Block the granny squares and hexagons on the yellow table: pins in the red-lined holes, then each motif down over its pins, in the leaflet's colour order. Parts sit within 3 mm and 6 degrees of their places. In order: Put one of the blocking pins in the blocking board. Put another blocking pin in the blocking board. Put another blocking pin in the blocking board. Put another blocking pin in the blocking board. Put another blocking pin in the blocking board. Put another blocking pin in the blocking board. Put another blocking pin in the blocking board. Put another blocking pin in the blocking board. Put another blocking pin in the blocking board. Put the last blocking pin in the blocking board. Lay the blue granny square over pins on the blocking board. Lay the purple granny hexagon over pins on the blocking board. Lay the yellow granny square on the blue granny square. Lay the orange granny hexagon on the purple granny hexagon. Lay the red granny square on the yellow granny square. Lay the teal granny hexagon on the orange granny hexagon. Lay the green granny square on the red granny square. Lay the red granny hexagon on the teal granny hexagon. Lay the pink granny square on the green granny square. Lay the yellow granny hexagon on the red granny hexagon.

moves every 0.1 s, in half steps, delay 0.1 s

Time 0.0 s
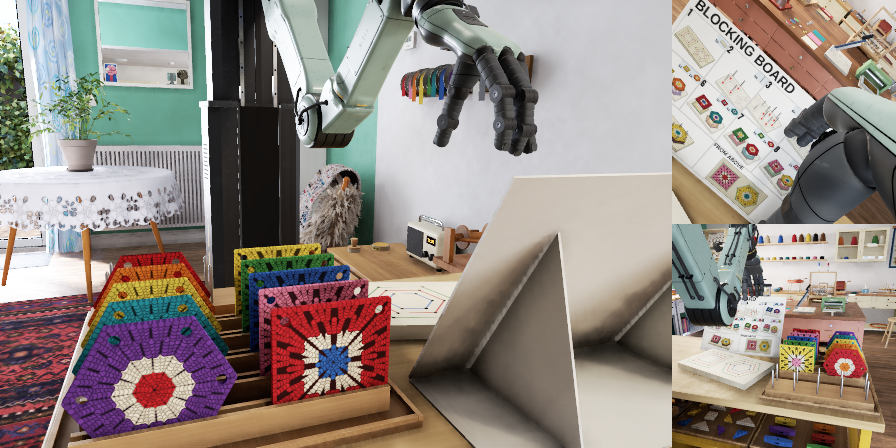C512 R546503404500600500547500412115t519487648i527625649m505626650r484626645e498498489

hold
Rm500498500
Ri497500500m500477498r500488501
Ri495500500m501448482r500451492
Ri493500499m502437455r502431465
Rm502456451r503443438
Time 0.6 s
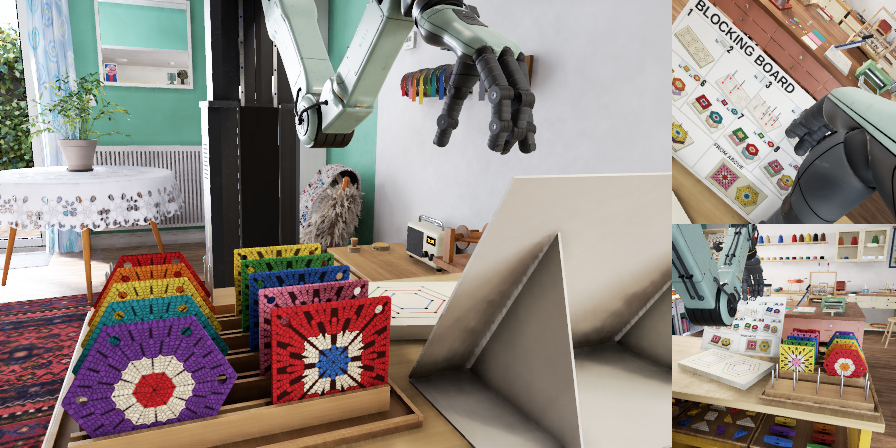C512 R546503404500600500547500412105t519487648i524625649m505597645r484605646e498498489

Rm502482466r504475447
Rm501496487
Rm500498492r500500492
Ri500501500m500500495
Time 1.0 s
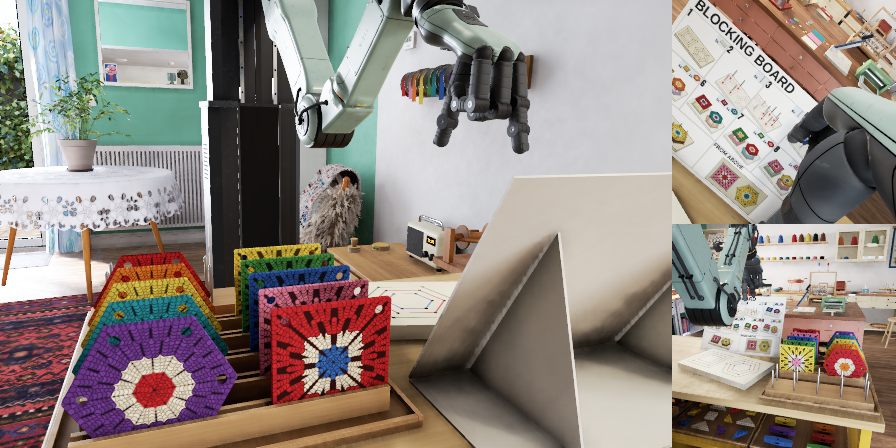C512 R546503404500600500547500412081t520487647i520621650m508553595r487549582e498498489

R500494500t500503501i500497500m500500496
R500484500t500507501i500493500
R498474501t500510501i500491500
R495468504t500510500i500491500
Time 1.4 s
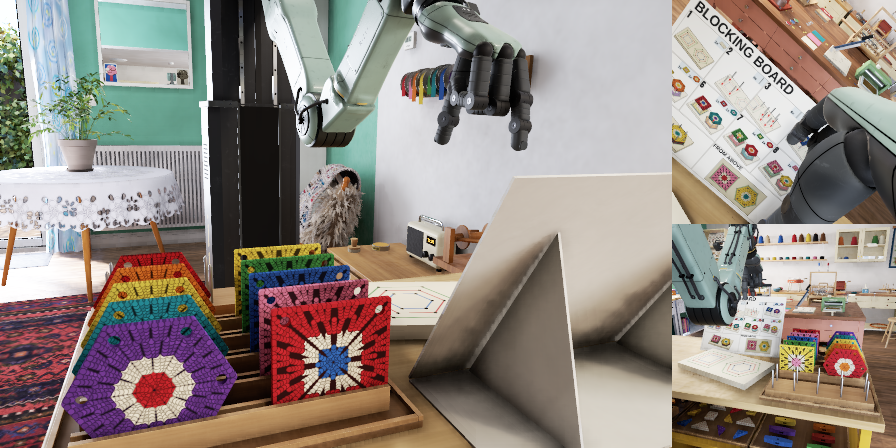C512 R546502404500600500547500412078t520489648i520618650m508553590r487549580e498498488

R488478509500498500500t500510500i500491500
R480500514500496500500t500510500i500490498
R471518520500496500500t500510500i500489492
R463526527500494500500t500510495i501490486
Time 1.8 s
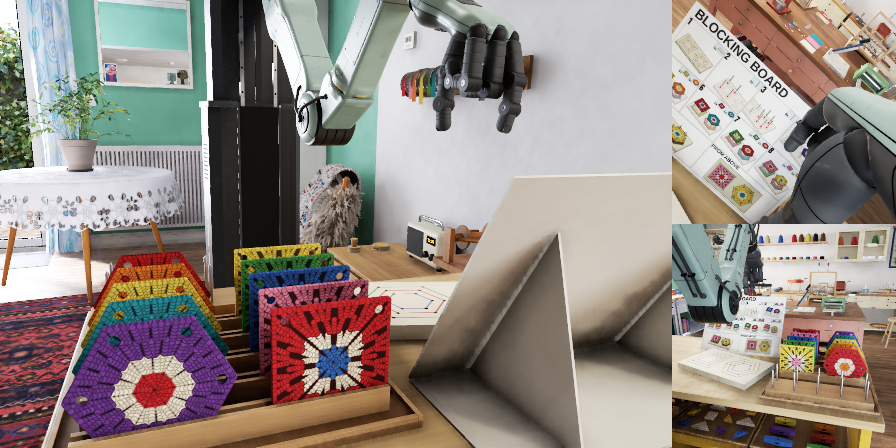C512 R544497405500600500548500412055t520504649i520604649m508553590r487549580e497498487

R458532529500494500500t500511488i502491484
R455534533502494499500t501510484i502492489
R453534533503492501500t502507486i502491495
R455536533501492502500t502507491i501491499
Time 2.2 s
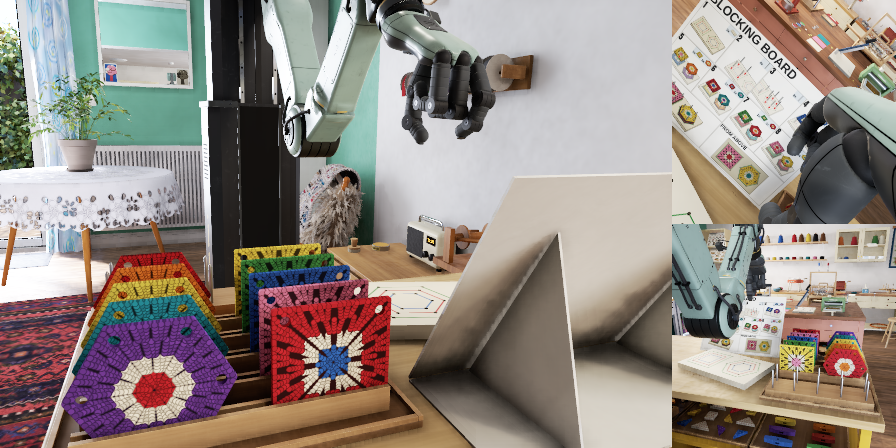C512 R534504412500600499552499415033t521519637i522589632m508553590r487549580e490504495

R454536531500494500500t501508496i501490500
R454534531502492499500t500510499i501490500
R453534533503492501500i501495500
R453536533501494502500t500506500i500496500
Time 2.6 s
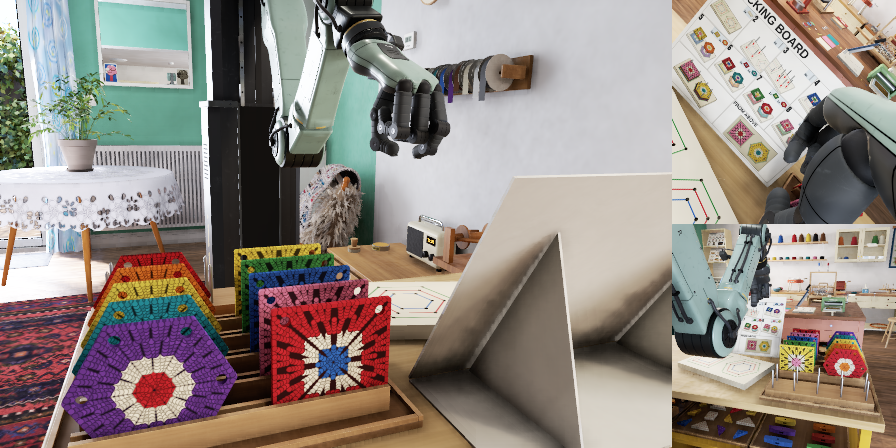C512 R524512419500600500557499418017t522529629i523577631m508552589r487549580e483510504

R455536533500494500500t500507500i500498500
R455534533500492500500t500498499i500497499
R452534532500492500500t501503497i502493496m500500497r500500497
R452536532502494499500t500501500i500501500m500500501r500500499
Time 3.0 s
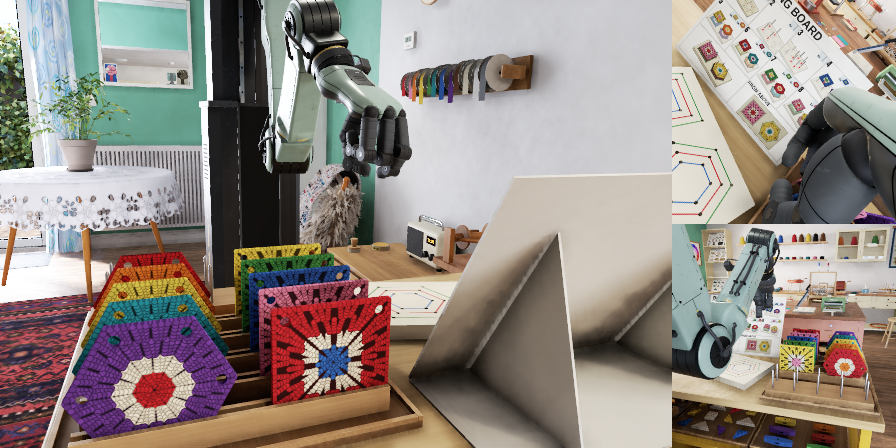C512 R514520427500600499562499421008t522536629i524573631m508552589r487549580e477514515

R453536533503494501500t500503501i499502502m500500501r500500501
R455536533501492502500t500499501i499502502
R455536533500492500500t501504498i501495498m500500498r500500499
R453534533500494500500t500502500i500501500m500500501r499500500
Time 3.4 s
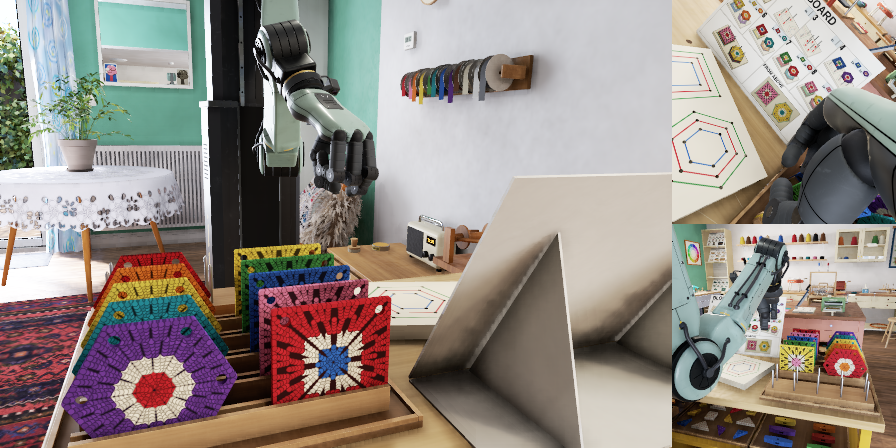C512 R503528434500600500566500425006t522537629i524573631m508552589r487548580e472517526

R453534533501494502500m500500501r500500501
R455536533501492502500i499503501r500500501
R457536532501492502500
R456536530501494502500
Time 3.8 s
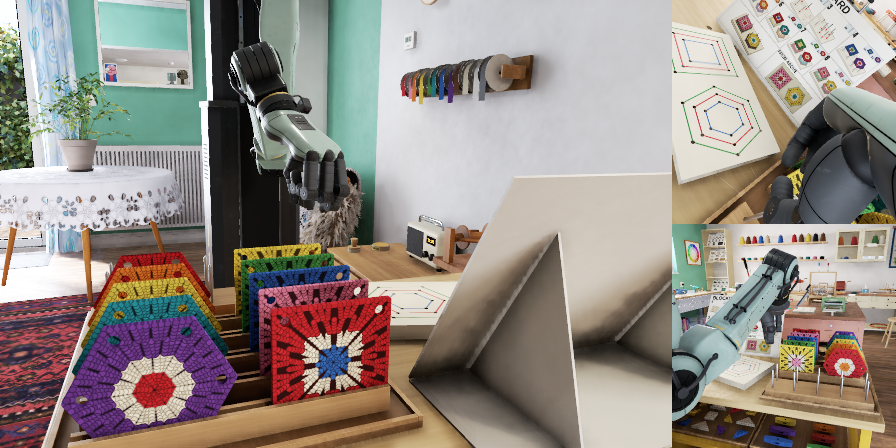C512 R493535442500600499570499429004t523539629i524573631m508552590r487548580e470518536

R463536525502496499500
R470538522502496499500
R478534515501496502500
R488522509
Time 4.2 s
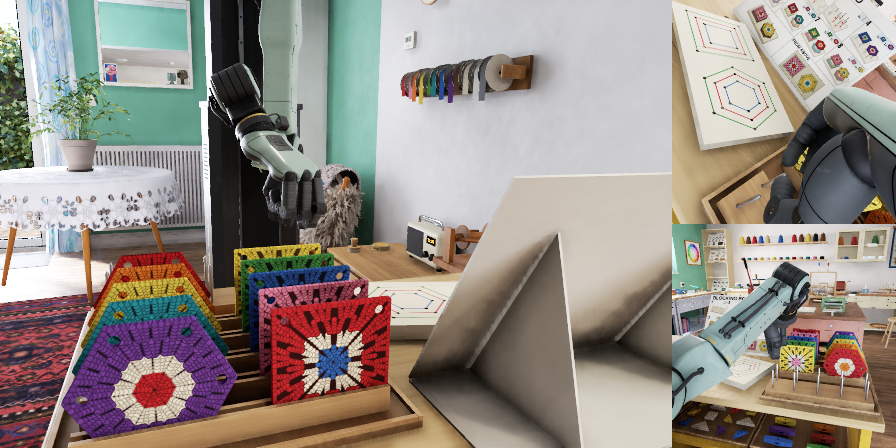C512 R484544448501600500573499432004t523539629i524573631m508552590r487548580e471518543

R495510504
hold
hold
R500500500
R500504500
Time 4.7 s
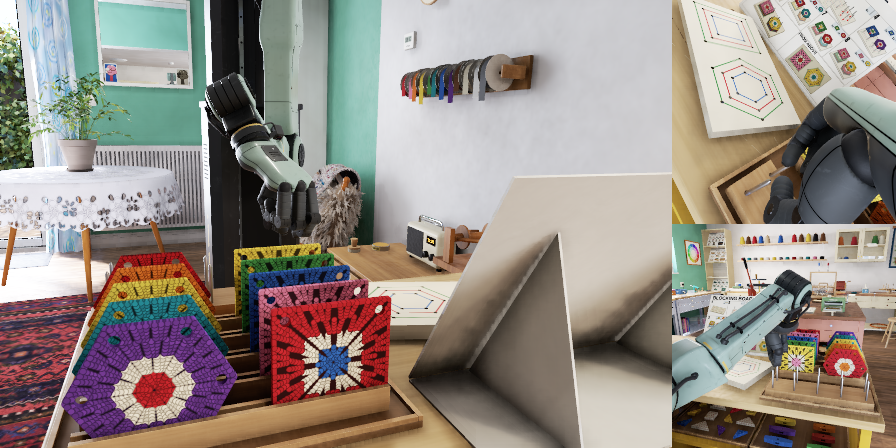C512 R483547449500600500574500432004t523539629i524573631m508552590r487548580e471518545

R500512500
R500524500
R500536500
R500538500
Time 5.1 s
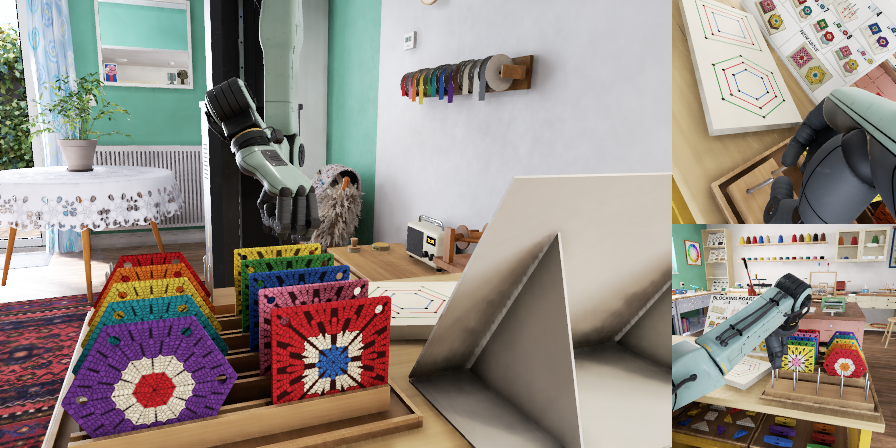C512 R482550449500600500574500432004t523539629i524573631m508552590r487548580e471518546

R500532500
R500520500498498501500
R500510500
R500504500
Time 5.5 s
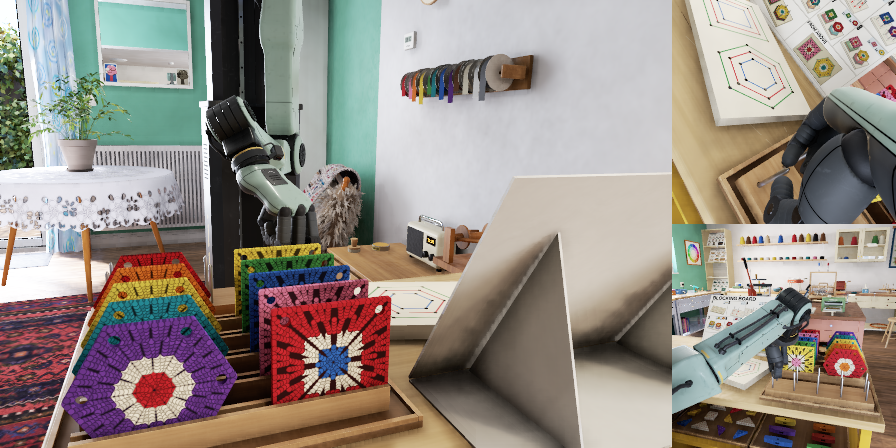C512 R482557449500600500574500433004t523539629i524573631m508552590r487548580e471518548

hold
hold
Rt500502500i500498500
Rt500506500i501495500
hold
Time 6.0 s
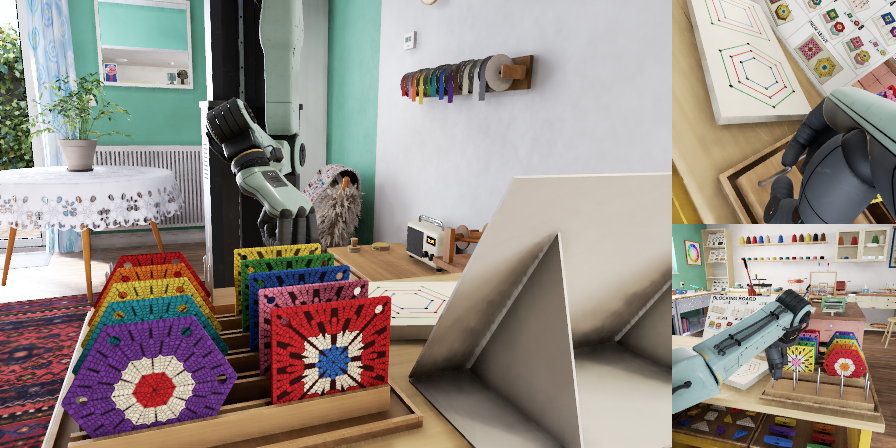C512 R482557449500600500574500433003t523540629i524572631m508552590r487548580e472518548

Ri501495500
Rt499503500i500495500
Rt500498500i500499500
Rt500500499i500499499m500500498r500500498
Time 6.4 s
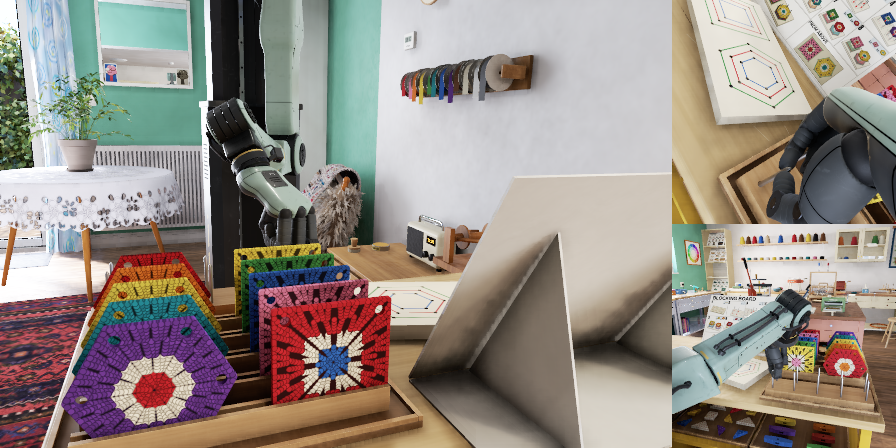C512 R482557449500600500574500433000t522545629i525567631m508552590r487548580e472518548

Ri500500499m500500497r500500497
Rt500503499i500498499m500500497r500500497
Rm500500497r500500498
hold
R500498500r500500499
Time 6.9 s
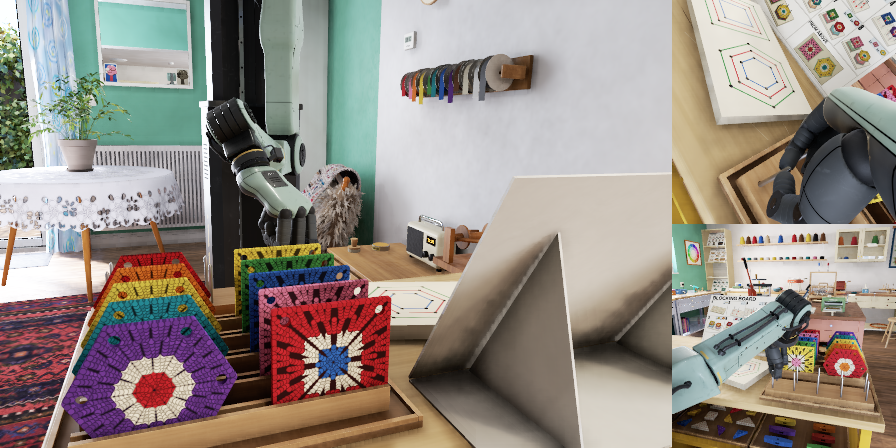C512 R482557449500600500574500433000t522545629i525567631m508553586r487549576e472518548

R500488500
R500474500
R500448500
R502426499
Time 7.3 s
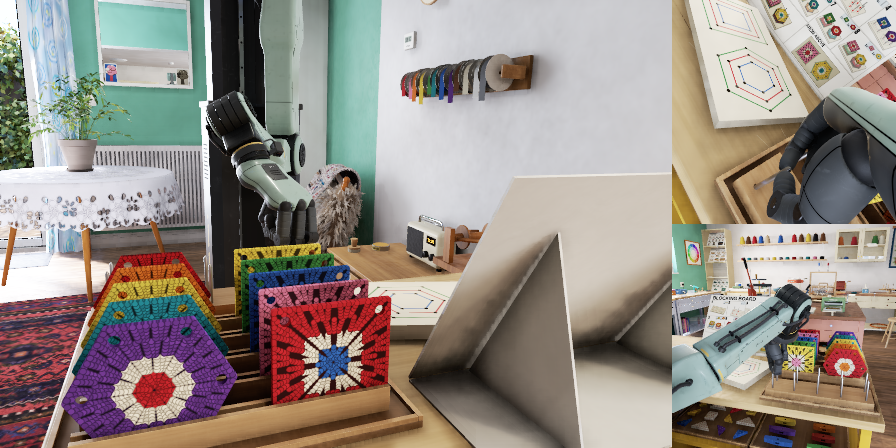C512 R482553449500600500574500433000t522545629i525567631m508552585r487549576e471518548

R510434498
R524454495
R549478487
R573496482502502499500
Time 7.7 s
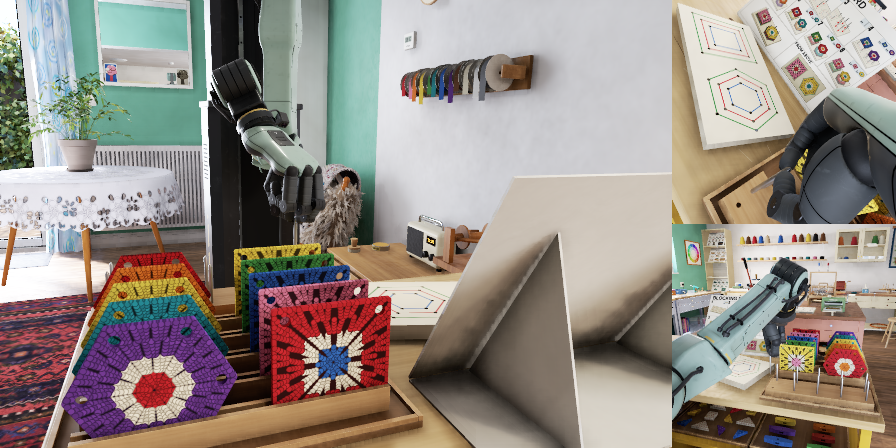C512 R486540448500600499574500433000t522545629i525567631m508552585r487549576e471518543

R594504478
R610504474
R618504473
R622506471497502499500
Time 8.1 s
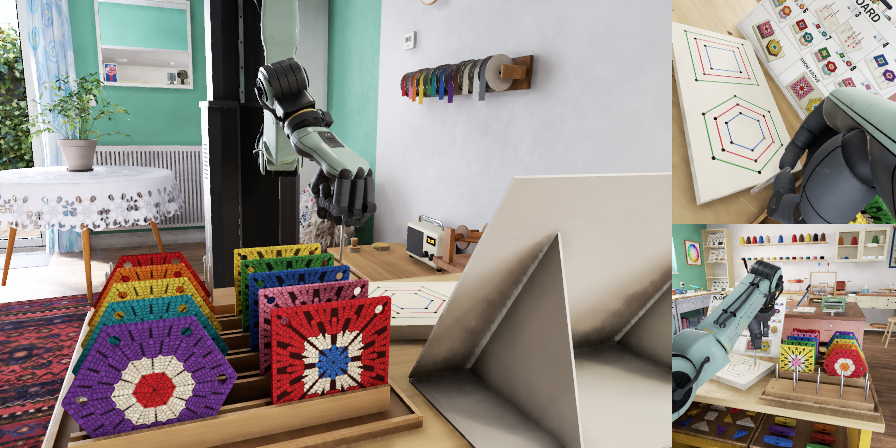C512 R508541443499600501574501432000t522545629i525567631m508552585r487549576e471518538

R625506473
R625504473
R624504471499502496500
R624506471
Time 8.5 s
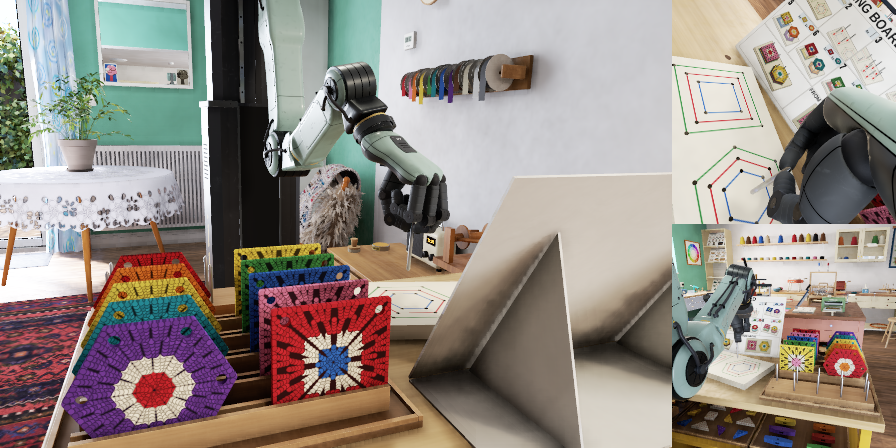C512 R536542437499600500573501432000t522545629i525567631m508552585r487549576e477517527

R622506471
R622504471
R622504471499502498500
R620504472
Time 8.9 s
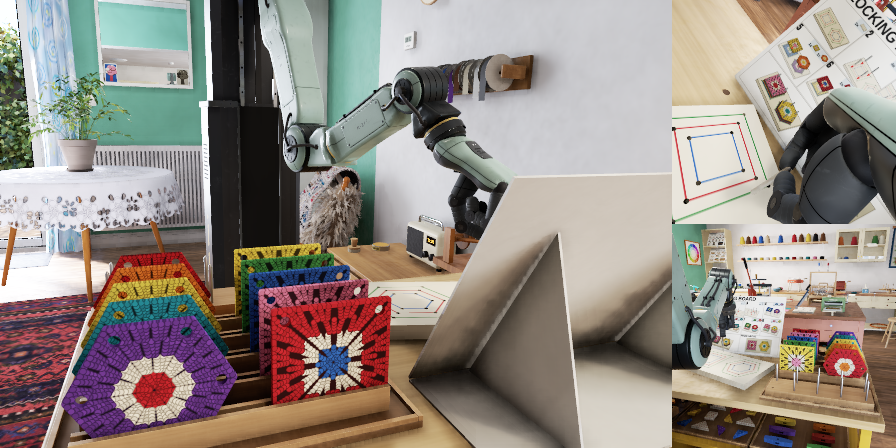C512 R563543430499600501572501431000t522545629i525567631m508552585r487549576e489513515

R610504474
R593504479
R567504484
R541504488497502497500
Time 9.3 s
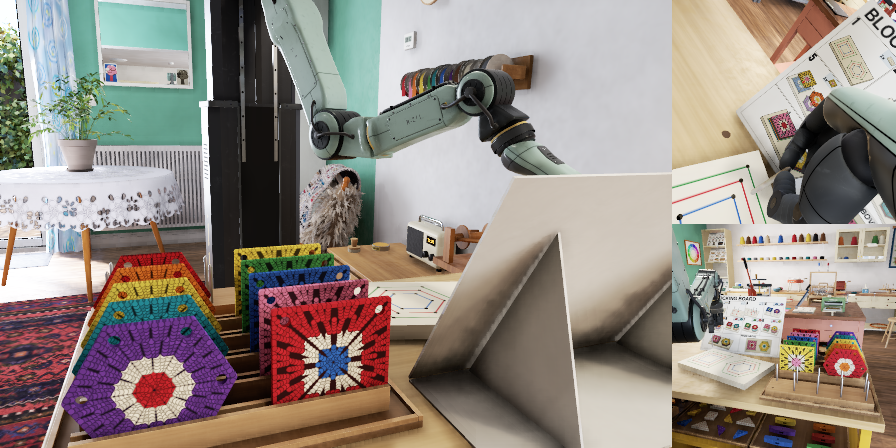C512 R586544425499600501572502431000t522545629i525567631m508552585r487549576e504505505

R521512494
R507518497
R500516500
R498510501
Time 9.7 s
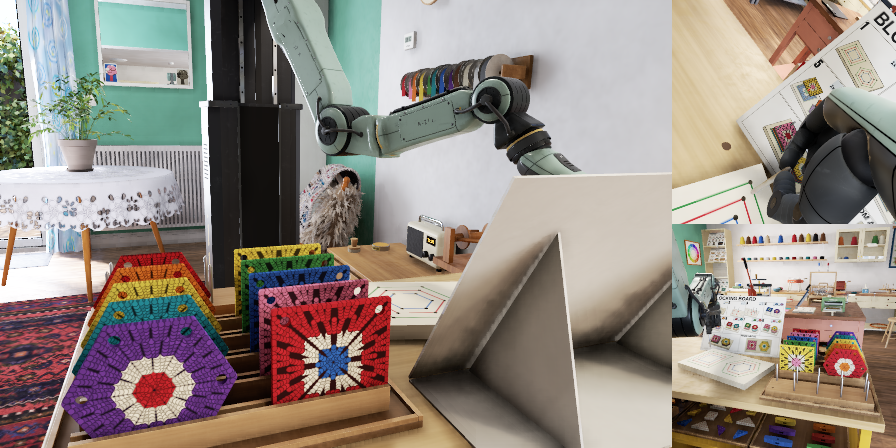C512 R590547424500600500571500430000t522545629i525567631m508552585r487549576e508503504

hold
R499502498
hold
hold
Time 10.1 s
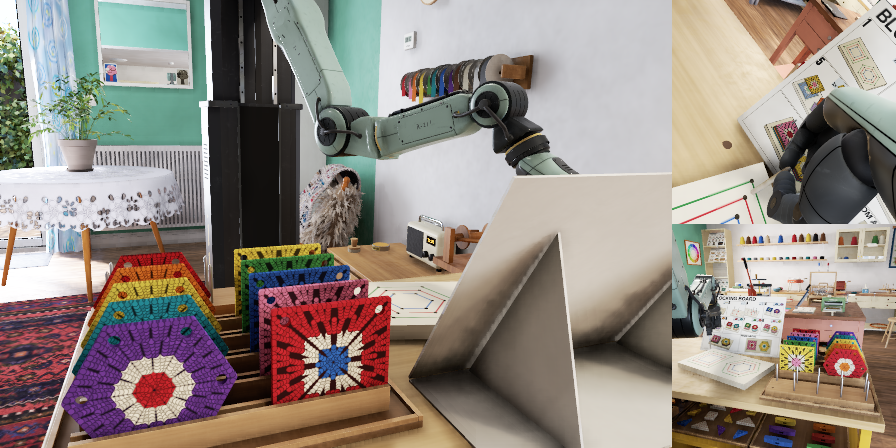C512 R590548424500600500571500430000t522545629i525567631m508552585r487549576e507503504

R499504503
R498508505
R498514505
R499516503
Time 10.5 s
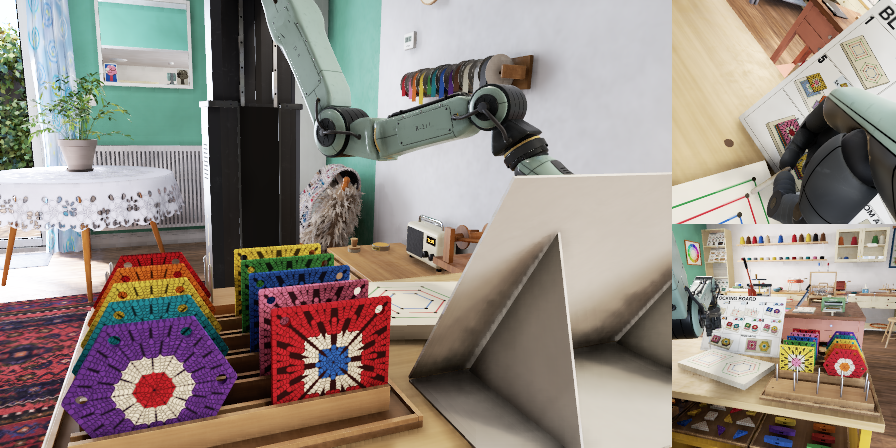C512 R590550424500600500571500430000t522545629i525567631m508552585r487549576e507504504

R500514500
R499510498
R500508496
R500508496
